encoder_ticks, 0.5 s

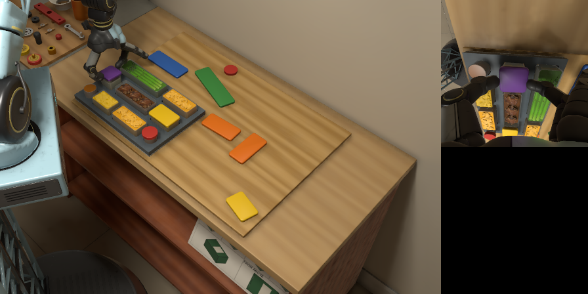R joints -68 49 -6 111 12 23 22, 330 523 80, -2 -5 -100, 86 51 -4, 51, tips 0 -41 164, 30 127 155, 0 33 161, -30 126 155. Torso joints 642. Base. Camera 280 -861 1243, 20 63 -75, 96 -28 2
1279,2611,1980,3310,2179,2313,2297,51,0,-41,164,30,127,155,0,33,161,-30,126,155,642,0,0,2048

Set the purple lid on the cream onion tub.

1278,2622,1977,3309,2177,2313,2298,36,0,-39,163,30,127,154,0,30,160,-30,126,155,642,0,0,2048
